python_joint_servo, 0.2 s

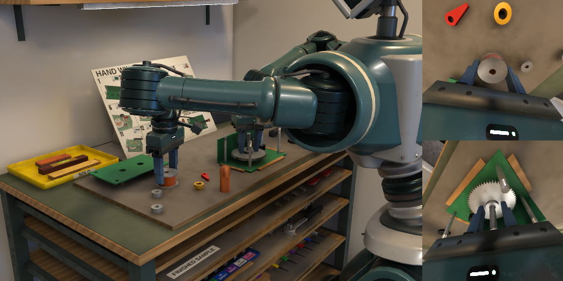R joints 96 24 -104 112 -102 84 -61, 417 -76 55, 21 -13 -97, 50 87 -1, 36. L joints 97 40 -109 95 -86 76 -111, 484 193 38, -1 1 -100, -25 97 1, 57. Torso joints 345. Base. Camera -303 941 490, 61 -72 -32, -76 -65 0
right.servo_j([1.675, 0.425, -1.823, 1.960, -1.776, 1.470, -1.062])
right.gripper.move(0.036)
left.servo_j([1.684, 0.701, -1.897, 1.666, -1.506, 1.321, -1.942])
left.gripper.move(0.057)
torso.move(0.345)
base.move(0.000, 0.000, 0.000)

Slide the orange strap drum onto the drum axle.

right.servo_j([1.689, 0.428, -1.810, 1.964, -1.758, 1.482, -1.066])
left.servo_j([1.696, 0.692, -1.888, 1.674, -1.497, 1.334, -1.927])
left.gripper.move(0.047)
